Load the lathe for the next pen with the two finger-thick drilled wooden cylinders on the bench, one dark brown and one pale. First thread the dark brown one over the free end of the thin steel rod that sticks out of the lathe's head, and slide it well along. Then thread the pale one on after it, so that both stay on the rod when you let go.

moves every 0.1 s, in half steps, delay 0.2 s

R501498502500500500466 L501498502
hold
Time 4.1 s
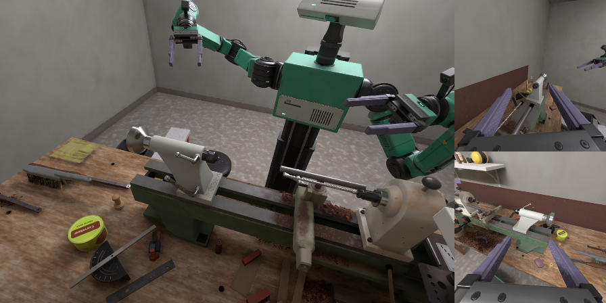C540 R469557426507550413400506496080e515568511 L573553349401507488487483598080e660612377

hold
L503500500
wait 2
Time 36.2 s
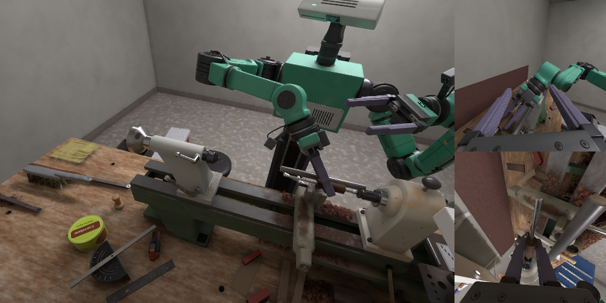C540 R568593327545569443523552582020e491556417 L574553348401507488487483598080e660612377

hold
hold
hold
hold
R498498504
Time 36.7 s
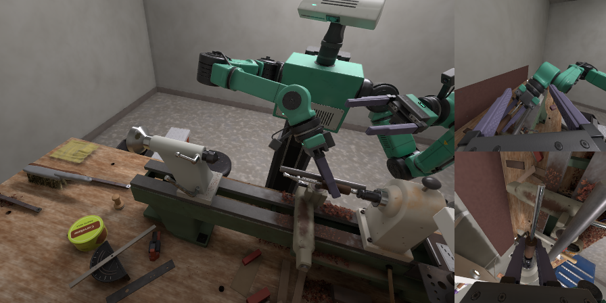C540 R569593326545569443523552582020e492556416 L574553348401507488487483598080e660612377

hold
R498498504
hold
hold
R500498503500500500512
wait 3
R498498504
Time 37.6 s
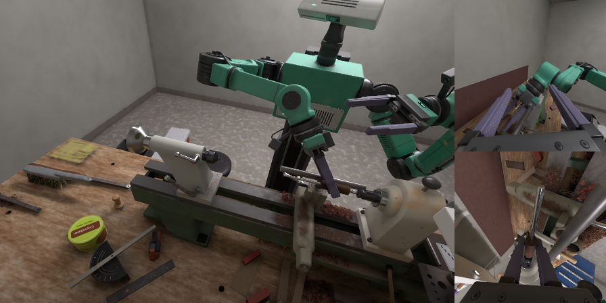C540 R568593326545569443523552582032e492556416 L574553348401507488487483598080e660612377

R498492507
R498486513
R496478522501500502500
R488470532503500503500
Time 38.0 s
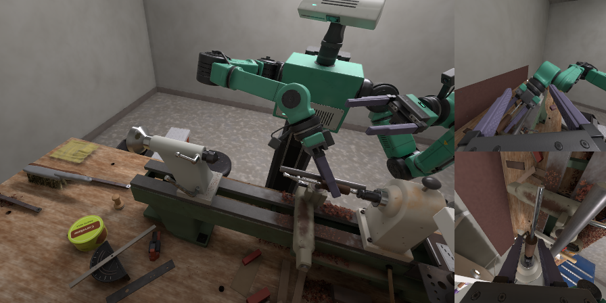C540 R568592327545569443523552582032e491555417 L574553348401507488487483598080e660612377

R473468545505500506500
R456474556509500511500
R439486564515498514500e481480545
R426498567519498518500
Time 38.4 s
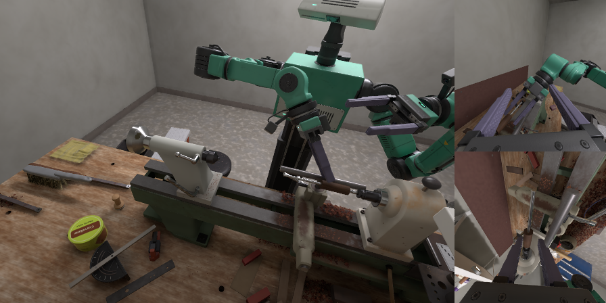C540 R563586336541573446521550584032e488552424 L574553348401507488487483598080e660612377

R419510568518498521500
R415518566518496524504
R412524563518496524500
R412528560518496524506e487504546
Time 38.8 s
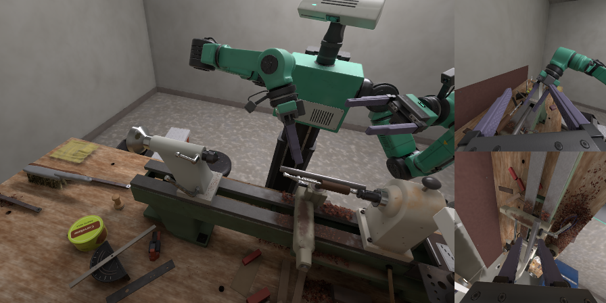C540 R548587349532583455514543589032e484551432 L574553349401507488487483598080e660612377

R412534558517496525500
R411540553515498527503
R410544552514498528500
R411546551514496528500
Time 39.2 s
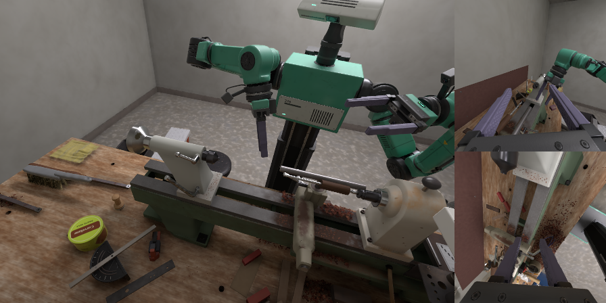C540 R526595362515593467504533594042e480554445 L573553349401507488487483598080e660612377

R412548548514496528500
R413552546512496529503
R413554546509498529500
R415554545509498529500
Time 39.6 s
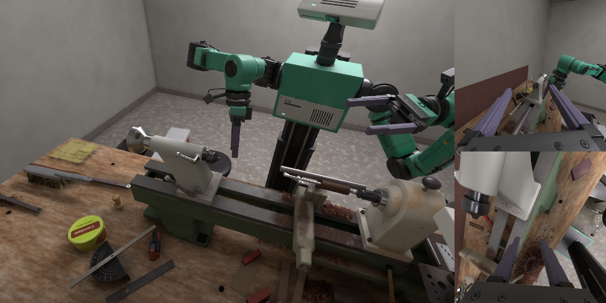C540 R507605372497597476495524597045e478559454 L573553349401507488487483598080e660612377

R415554542509498532500
R415556542509498532500
R415556542506498532500
R418556542505498533500
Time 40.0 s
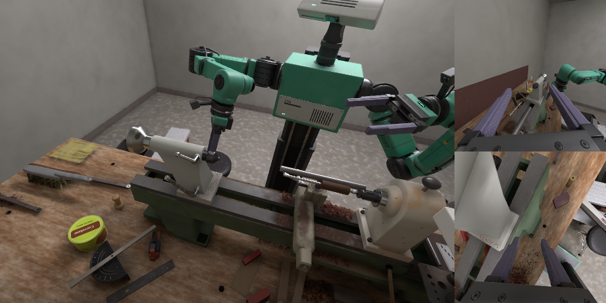C540 R490616380478596481489517598045e478564461 L573553349401507488487483598080e660612377

R419556541506498534500
R419556541506500534500
R419558541503500534500
R420558543502500536500
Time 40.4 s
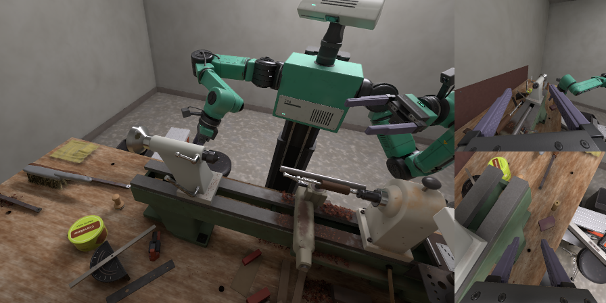C540 R470630390454587485485508598045e480570471 L573553349401507488487483598080e660612377

R422556544502500536500
R426552543502502536500
R436546539501502531500
R450538530501500526500
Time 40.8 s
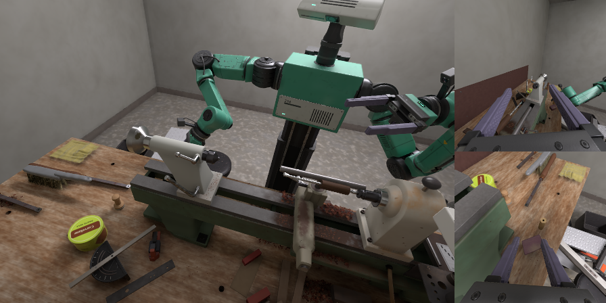C540 R455641398435575487484503599045e482572475 L573553349401507488487483598080e660612377

R464526523500500518500
R481516514499500511500
R492506507
R498500504
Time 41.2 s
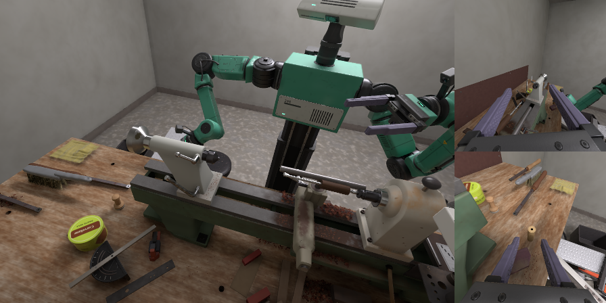C540 R444649404423562488484500599045e481574474 L573553349401507488487483598080e660612377

hold
hold
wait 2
R502498499
R503498497
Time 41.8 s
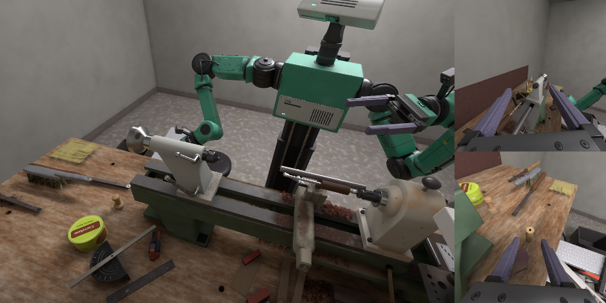C540 R444649404423562488484500599045e481574475 L573553349401507488487483598080e660612377

hold
hold
hold
R496504501
R487510501
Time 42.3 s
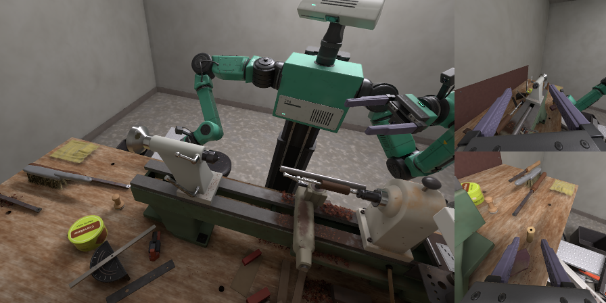C540 R444649404423562488484500599045e481574474 L573553349401507488487483598080e660612377

R477516498
R470524497
R465528496
R463530497500500500495
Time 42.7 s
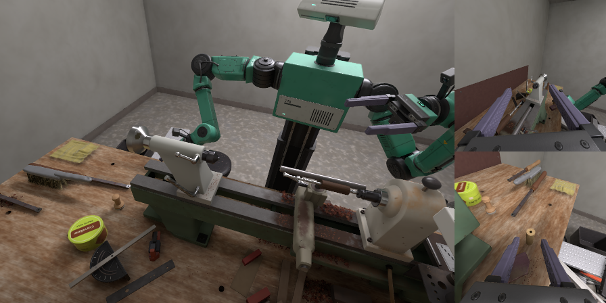C540 R439653403423562488485500599045e481575472 L573553349401507488487483598080e660612377

R469524498
R479518497500500500483
R487510501
R493504501
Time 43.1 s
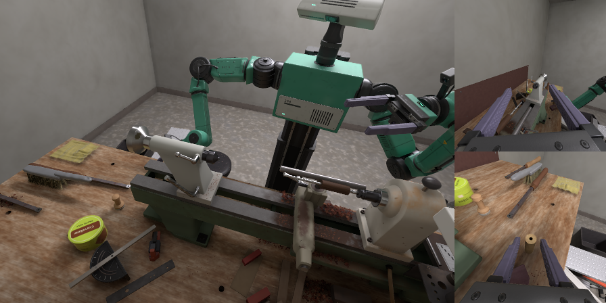C540 R432659402423562488485500599028e480577468 L573553349401507488487483598080e660612377

hold
R501500502
R501500502500500500490
R501498502
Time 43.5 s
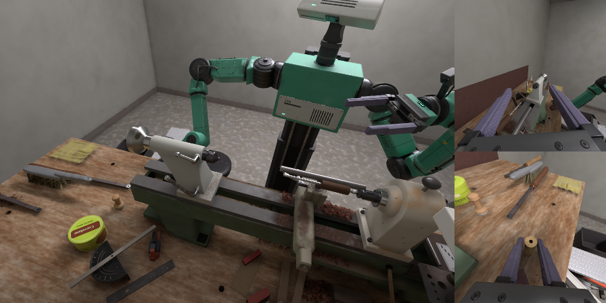C540 R431660402423562488485500599028e480577467 L573553349401507488487483598080e660612377

R501498502500500500496
hold
R501498502500500500496
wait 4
R503492500499500498500
R507482499497500497490
R515468495496500493500
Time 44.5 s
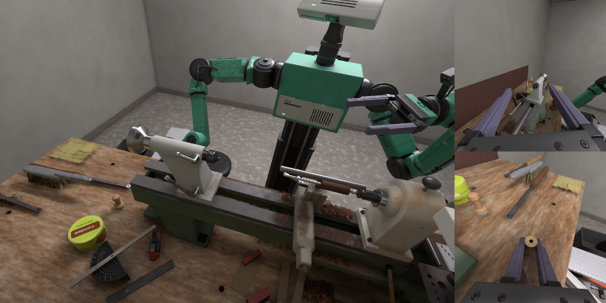C540 R431660402423562488485500599020e480577468 L573553349401507488487483598080e660612377

R523454490495500488500
R538440483494500481500
R550430478492500475500
R561426476490500474500
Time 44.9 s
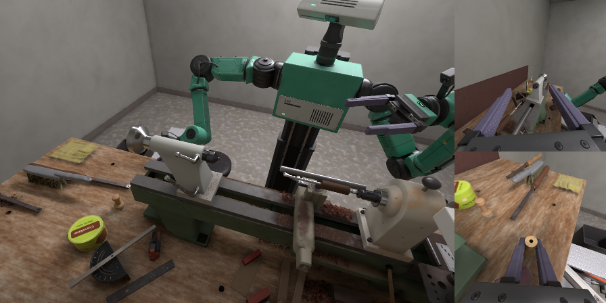C540 R435652400428568486485504599020e481574474 L573553349401507488487483598080e660612377

R570430474491500471500
R576434471489500469500
R580438467488500468500
R585444466488500468500
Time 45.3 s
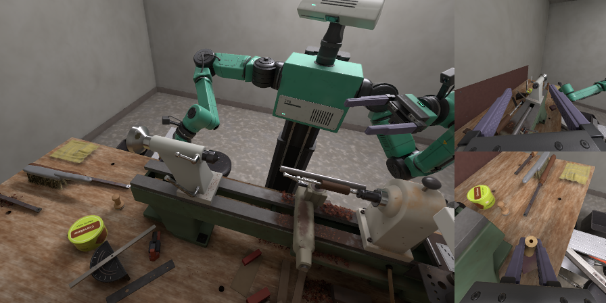C540 R448636395443580480486515598020e483571479 L573553349401507488487483598080e660612377

R588448464491500468500
R591450461491500468500
R591454458488500468500
R591456455488500468500
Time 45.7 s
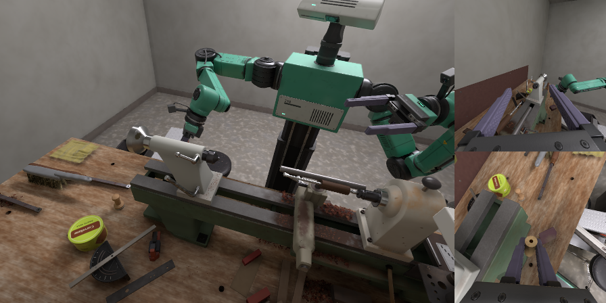C540 R467624387463589473491525596020e482570477 L573553349401507488487483598080e660612377

R590456454488500468500
R589458449487500466500
R586460444487500466500
R585460439487500466500e491480450 Le500500500
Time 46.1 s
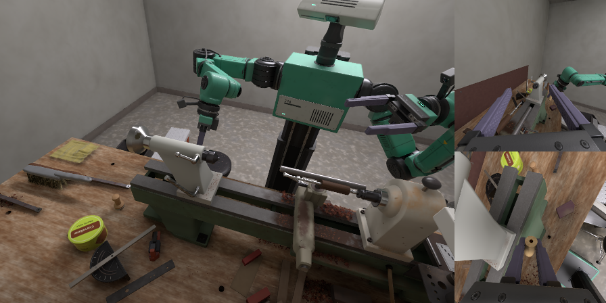C540 R486615377485592465498535594020e480568469 L573553349401507488487483598080e660612377

R582458436487500466500
R577458433487500466500
R576458432487500466500
R570458428487500466500
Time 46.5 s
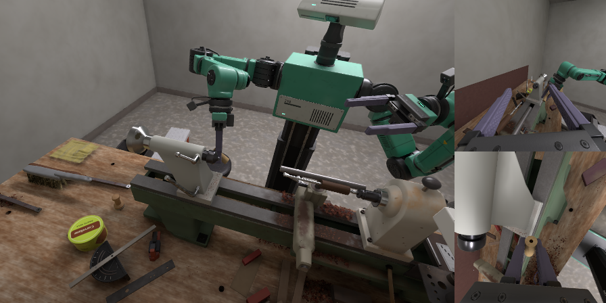C540 R502607365505590457506542590020e478565461 L573553349401507488487483598080e660612377

R563460426487500469500
R553464433488502474500
R542470445490502477500
R528478462493500482500
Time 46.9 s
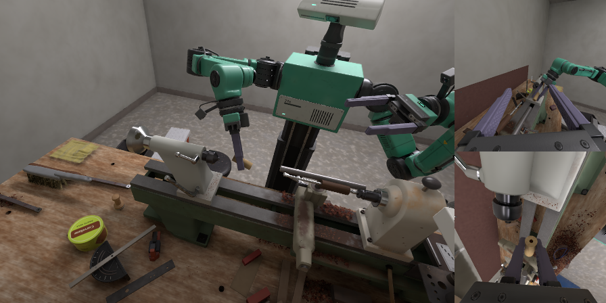C540 R519597347528581449518548586020e478562446 L573553348401507488487483598080e660612377

R517486477494500490500
R508492491e502494493
R502496499
hold
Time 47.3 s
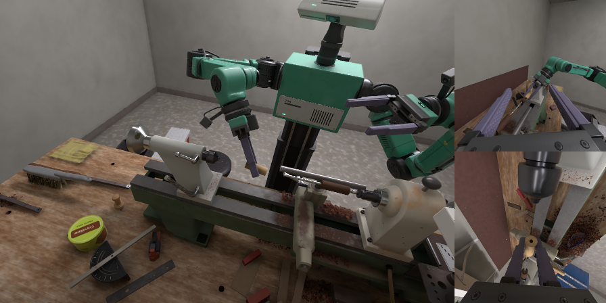C540 R525594340536576446523549584020e479562442 L573553348401507488487483598080e660612377

hold
hold
hold
hold
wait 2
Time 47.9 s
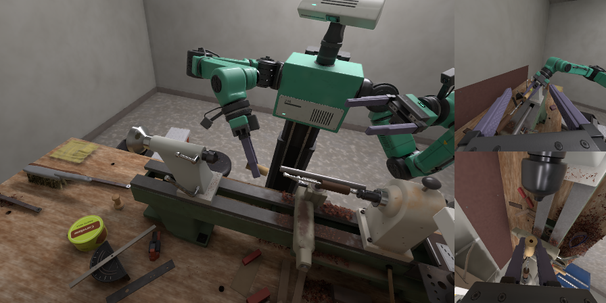C540 R525593339536575445524550584020e479561442 L573553349401507488487483598080e660612377

R510498502
R518496500
R527492498500502500500
R533492498
R531494497
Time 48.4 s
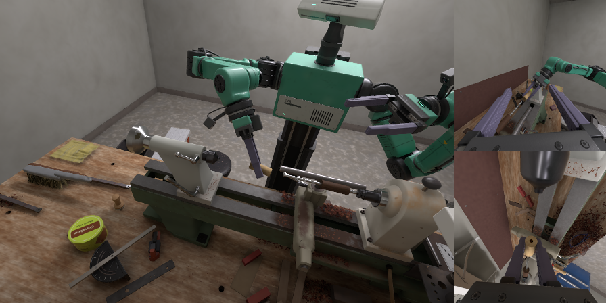C540 R528593339536575445524549584020e479561440 L573553349401507488487483598080e660612377

R526496496
R519498497
R514500498
R509502498
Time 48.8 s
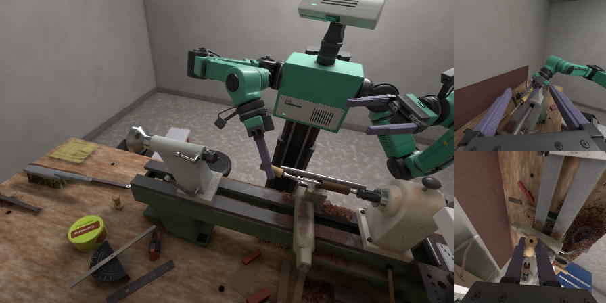C540 R534592337536575445524549583020e480560437 L574553348401507488487483598080e660612377

R506502498
R506504498
R507506499
R504506499499500498500
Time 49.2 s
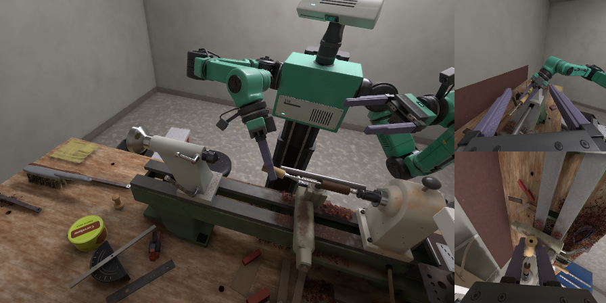C540 R535593337536575445524550583020e481560436 L573553349401507488487483598080e660612377

R506504498500498497500
R509506495499494493500
R512506495497490487500
R515504495497492487500
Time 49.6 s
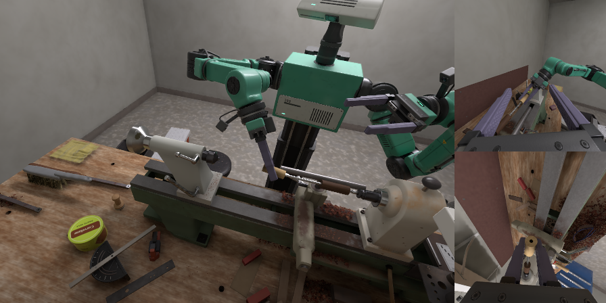C540 R535593337540573445524550583020e480561437 L573553349401507488487483598080e660612377

R513502497498496491500
R508500501499498496500
hold
hold
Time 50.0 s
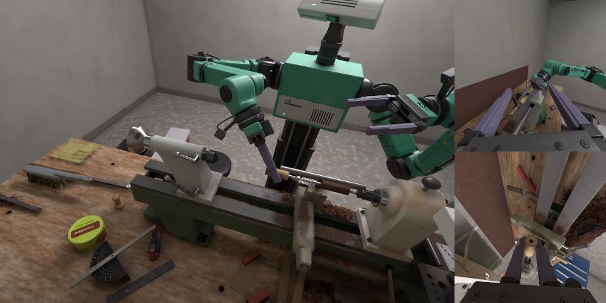C540 R537593336548568445524550583020e480563437 L574553348401507488487483598080e660612377

R500500503
R501500502
R506500500
R514500498
R527500495
R537500491e509490477
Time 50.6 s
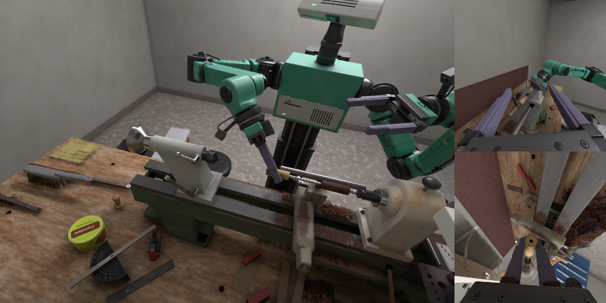C540 R538593336548568445525550583020e480563436 L573553349401507488487483598080e660612377

R548500488
R555500487
R550500488
R542500490
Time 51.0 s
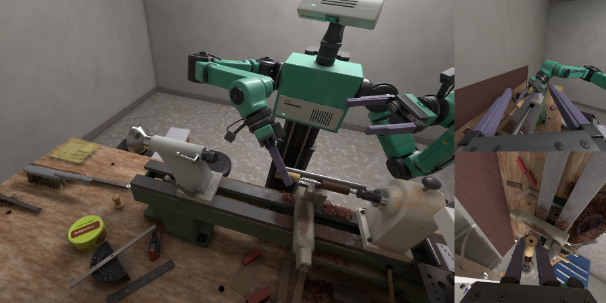C540 R545593334548568445524550583020e482562432 L573553349401507488487483598080e660612377

R530500495
R519500497
R510500499500500500500
R504500502
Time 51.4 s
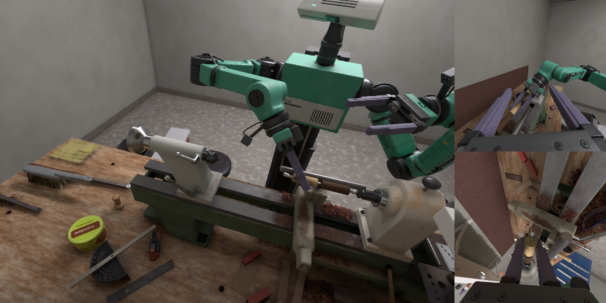C540 R554593331548568445524550583020e485561426 L573553348401507488487483598080e660612377

hold
hold
R501500502500500500512
hold
hold
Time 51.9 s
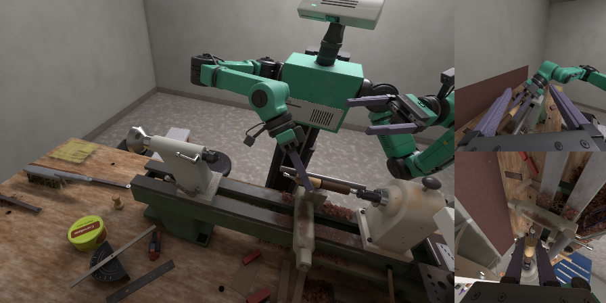C540 R555593331548569445524550583020e485561425 L573553349401507488487483598080e660612377

R500498503
R500494506
R499488508
R499480514500500500504
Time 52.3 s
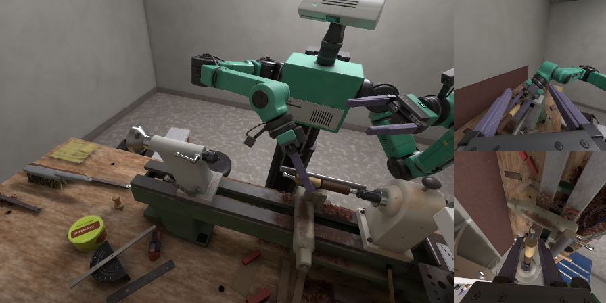C540 R555594330548569445524549583032e485561425 L574553348401507488487483598080e660612377

R497470521
R495458528500500500520
R493448535
R490448538500500500520e494476527
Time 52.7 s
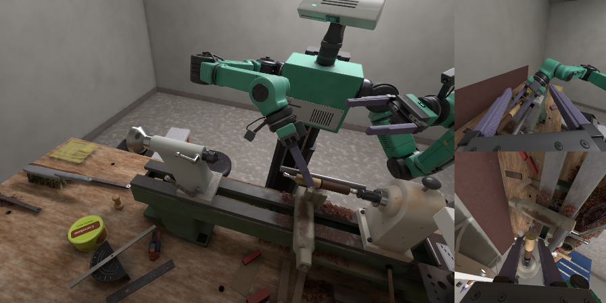C540 R555590333548569445524549583032e484560427 L574553348401507488487483598080e660612377

R490450535
R491460526500500500508
R494474518
R496486511
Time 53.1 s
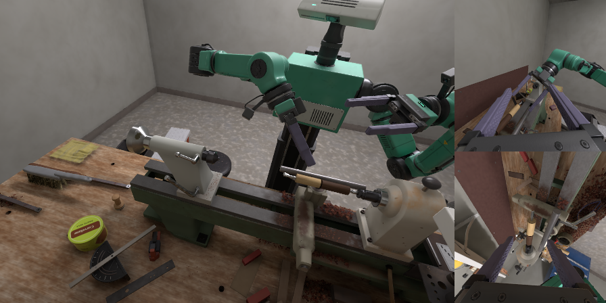C540 R553577341548568445525550583079e482555434 L573553349401507488487483598080e660612377

hold
hold
hold
hold
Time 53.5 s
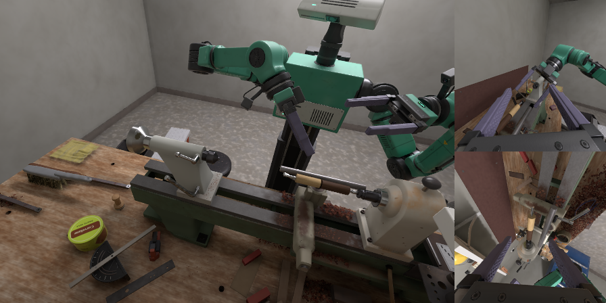C540 R552575343548568445525550583080e482555435 L573553348401507488487483598080e660612377

hold
hold
hold
hold
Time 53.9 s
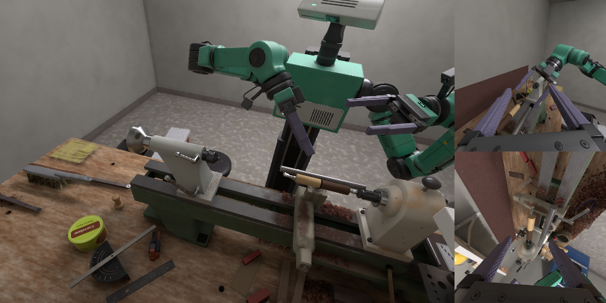C540 R552575343548568445525550583080e482555435 L573553349401507488487483598080e660612377

hold
hold
hold
hold
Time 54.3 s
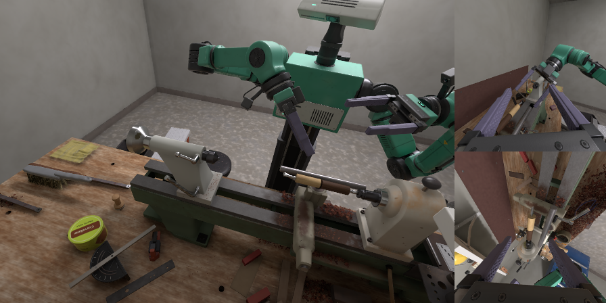C540 R552575343548569445525550583080e482555435 L573553349401507488487483598080e660612377

done
